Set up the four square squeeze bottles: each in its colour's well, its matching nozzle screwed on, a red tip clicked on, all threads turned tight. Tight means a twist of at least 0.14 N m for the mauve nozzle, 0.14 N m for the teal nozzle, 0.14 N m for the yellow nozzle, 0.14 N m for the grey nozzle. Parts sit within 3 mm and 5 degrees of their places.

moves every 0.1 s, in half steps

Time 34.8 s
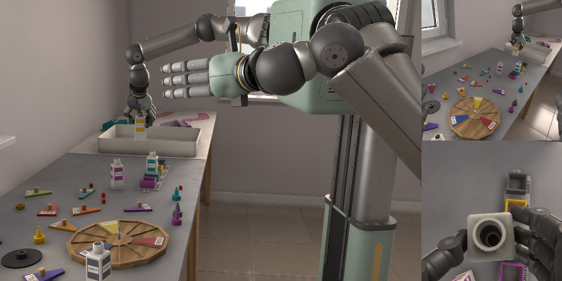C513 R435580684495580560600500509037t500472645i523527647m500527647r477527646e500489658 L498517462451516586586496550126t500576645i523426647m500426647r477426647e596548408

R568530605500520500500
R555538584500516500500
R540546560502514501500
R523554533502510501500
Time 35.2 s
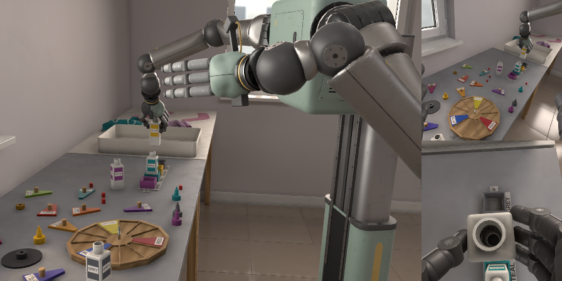C513 R446590701502580560600500496037t500472645i523527647m500527647r477527646e507494663 L498517462451516586586496550126t500576645i523426647m500426647r477426647e596548408

R509562512
R504576502
R503582499e476550478
R503566499
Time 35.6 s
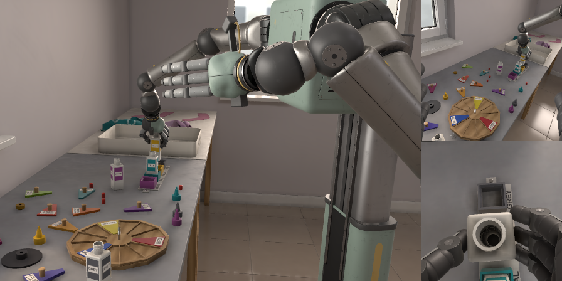C513 R446607701503580560600500495037t500472645i523527647m500527647r477527646e502501659 L498517462451516586586496550126t500576645i523426647m500426647r477426647e597547409

R506544501
R502520496
hold
hold
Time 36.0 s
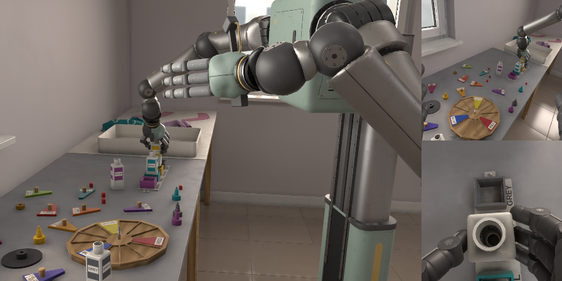C513 R446612701503580560600500495037t500472645i523527647m500527647r477527646e500505657 L498517462451516586586496550126t500576645i523426647m500426647r477426647e597547409

R503496499
hold
hold
hold
R501496498
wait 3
